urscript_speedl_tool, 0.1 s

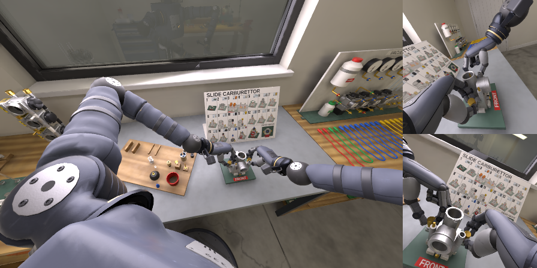R 230 549 330, -29 93 21, -8 -24 97, 12, tips 13 35 123, 25 63 126, 6 60 125, -10 41 57, -22 41 51. L 127 549 317, 37 91 -17, -83 24 -51, 10, tips 19 -34 123, 24 -60 125, 6 -59 123, -10 -43 56, -22 -42 51. Base. Head 32 48. Camera 634, 0 74 67, 100 0 0

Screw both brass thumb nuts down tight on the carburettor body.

speedl(in_tool([0.000, 0.000, 0.000, 0.00, 0.00, 0.00]), a=5) # right
rq_move(255) # right
set_thumb([0.009, 0.013, -0.010]) # right
set_index([-0.002, -0.014, -0.007]) # right
set_middle([-0.002, -0.030, -0.012]) # right
set_ring([0.000, 0.000, 0.000]) # right
set_little([0.000, 0.000, 0.000]) # right
speedl(in_tool([0.000, 0.000, 0.000, 0.00, 0.00, 0.00]), a=5) # left
rq_move(255) # left
set_thumb([0.000, 0.000, 0.000]) # left
set_index([0.000, 0.000, 0.000]) # left
set_middle([0.000, 0.000, 0.000]) # left
set_ring([0.000, 0.000, 0.000]) # left
set_little([0.000, 0.000, 0.000]) # left
set_base([0.000, 0.000, 0.00])
set_head([0.00, 0.00])
